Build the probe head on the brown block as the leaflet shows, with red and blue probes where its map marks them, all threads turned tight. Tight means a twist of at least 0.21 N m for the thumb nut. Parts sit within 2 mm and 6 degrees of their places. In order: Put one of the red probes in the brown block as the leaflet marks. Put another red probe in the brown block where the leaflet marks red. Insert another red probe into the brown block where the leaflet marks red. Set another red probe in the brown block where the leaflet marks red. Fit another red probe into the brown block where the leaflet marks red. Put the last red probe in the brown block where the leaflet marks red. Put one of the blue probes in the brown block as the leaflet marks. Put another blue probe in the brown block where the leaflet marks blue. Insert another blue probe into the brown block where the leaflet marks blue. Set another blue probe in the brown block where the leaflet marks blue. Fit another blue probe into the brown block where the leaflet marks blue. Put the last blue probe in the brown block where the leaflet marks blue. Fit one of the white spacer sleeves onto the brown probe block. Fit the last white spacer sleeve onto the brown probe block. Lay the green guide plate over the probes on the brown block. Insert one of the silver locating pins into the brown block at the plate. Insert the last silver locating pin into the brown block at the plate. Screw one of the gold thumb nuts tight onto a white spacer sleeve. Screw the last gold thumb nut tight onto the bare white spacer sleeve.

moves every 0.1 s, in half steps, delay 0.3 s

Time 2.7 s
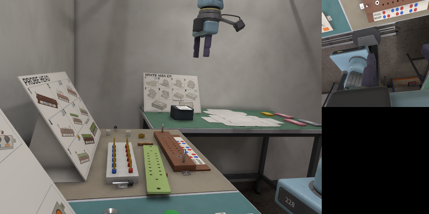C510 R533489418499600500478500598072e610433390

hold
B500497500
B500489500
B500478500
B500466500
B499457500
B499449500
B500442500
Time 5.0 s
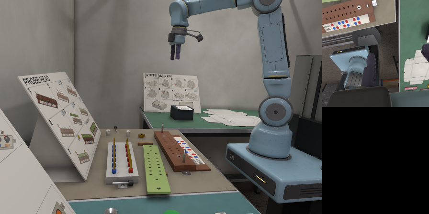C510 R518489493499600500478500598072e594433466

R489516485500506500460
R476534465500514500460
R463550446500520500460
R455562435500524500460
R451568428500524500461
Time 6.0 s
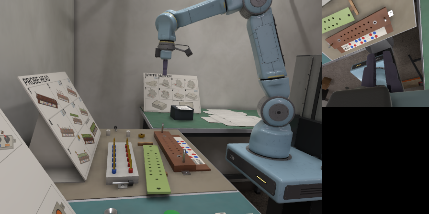C510 R504509473500600500503500600013e583436464

R450570426500526500500
R451570428499526502500
R452570430499526502500
R453572432500526500500
R452576430500526500500
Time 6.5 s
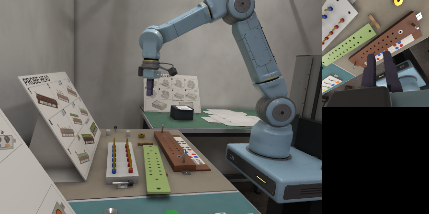C510 R490528453499600500528500596013e566443460

R455576435500524503500
R463570446500520503500
R473558458500516500500
R485540479500510500500
R495526494
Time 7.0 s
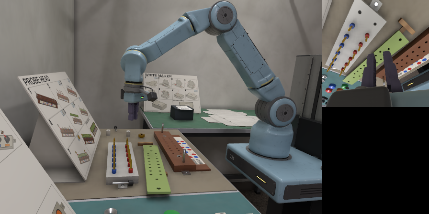C510 R477549434498600500549500587013e548455450

R500510500
R500504500
hold
hold
R501514498
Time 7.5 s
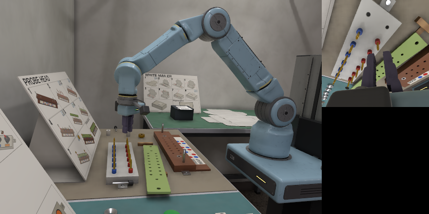C510 R474557430499600501555500584013e542462445

R504528498498500499500
R504540498
R502542501
R502536501
R500524503
R502510501
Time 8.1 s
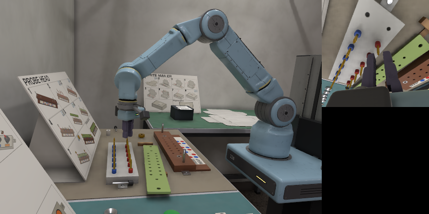C510 R475562430499600500555501584013e540464445

R500504500
hold
R500500500
R500500500500500500487
R500500500
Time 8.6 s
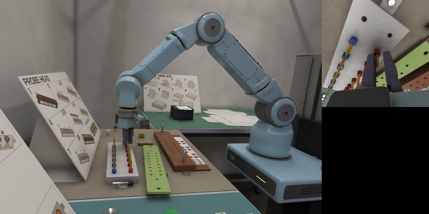C510 R475568430499600500555501584013e538466445

hold
hold
hold
hold
R501496498
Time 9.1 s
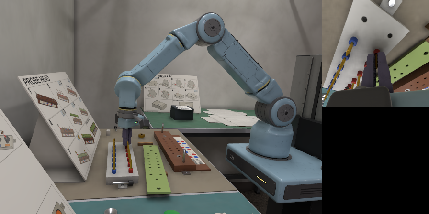C510 R475568430499600500555501584004e538466445

R501478498
R503460502
R522458521
R545468543
R566478563
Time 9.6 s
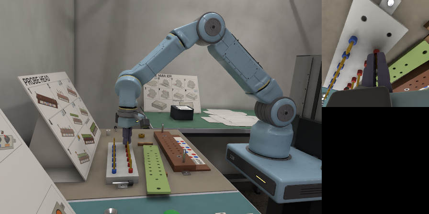C510 R475566430499600500555500584004e539465445

R578490574
R581502579e546460548
R582508577
R581512576
R579512575
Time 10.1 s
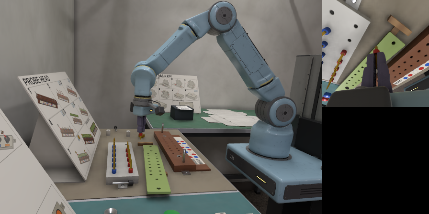C510 R488559443499600500555501584003e550454452

R569512568
R556512553
R532508528
R510506510
hold
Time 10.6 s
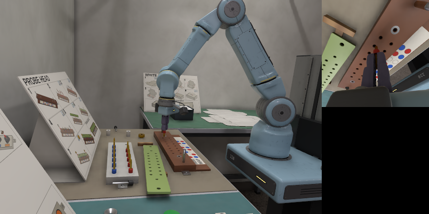C510 R510562463499600500555501584003e560446463

R498500499500498500500
R500500500
hold
R500502500
R500510500
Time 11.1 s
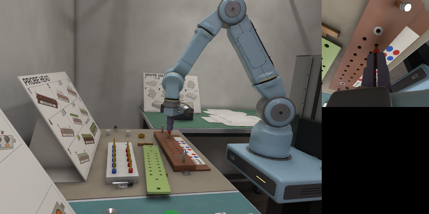C510 R514563467499600500554501584003e562446465

R500520500
R500524500
R500520500
R500512500
hold
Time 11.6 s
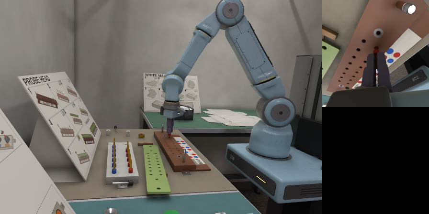C510 R514566467499600500554501584004e560447465

hold
R500500500500500500510
R500500500500500500507
hold
hold
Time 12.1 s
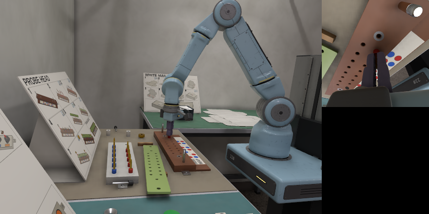C510 R514568467499600500554501584004e558448465

R500496500
R498474499
R496450495
R484444478
R468450459
R452462440
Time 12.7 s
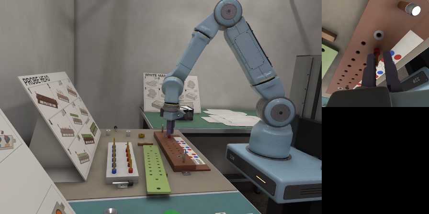C510 R514566467499600500554501584013e560447465

R441470428
R434482417
R430490412
R429500411
R429508414
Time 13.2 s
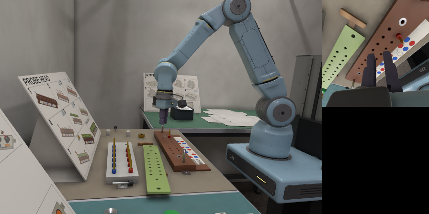C510 R504554455499600500554501584013e562445458

R434516417
R438524425
R449532438
R465538457
R482542480
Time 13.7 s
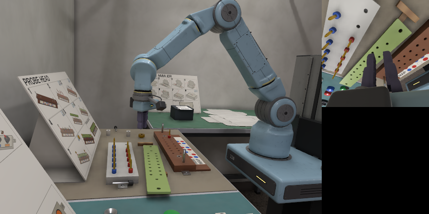C510 R485554431499600500554500584013e550455447

R494544495
R500538503e483516503
R502528504e486512505
R500514503e493506503
Re497502500
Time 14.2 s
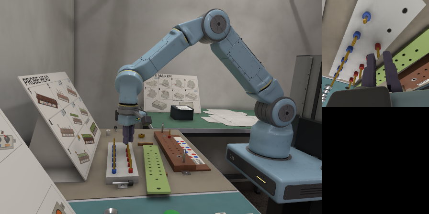C510 R477564421499600500554501584013e540465440

hold
hold
R500502500500502500487
hold
hold
hold
